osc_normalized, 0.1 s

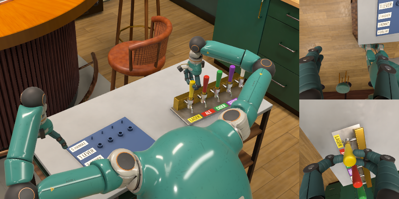R 502 -357 180, 6 -4 -100, 99 -15 6, 18, tips 0 -19 129, 12 16 131, -12 16 131. L 276 421 307, -1 -1 -100, 0 -100 1, 126, tips 0 75 145, 12 -74 147, -12 -74 147. Base. Camera -745 634 1335, 67 -41 -62, -50 -87 4

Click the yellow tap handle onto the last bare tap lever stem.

[0.000, 0.001, -0.025, 0.008, 0.010, 0.000, 0.70, 0.000, -0.022, 0.006, 0.000, 0.022, 0.006, 0.000, 0.022, 0.006, 0.000, 0.000, 0.000, 0.000, 0.000, 0.000, -1.00, 0.000, 0.000, 0.000, 0.000, 0.000, 0.000, 0.000, 0.000, 0.000, 0.000, 0.000, 0.000]
